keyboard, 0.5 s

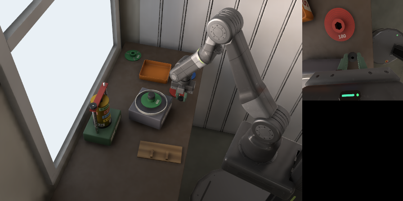R 193 1194 1079, 0 100 0, 94 0 -33, 28. Camera 1250, 2 75 66, 100 -3 0

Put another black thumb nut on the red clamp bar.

> a30 r83 s8 q18 x12
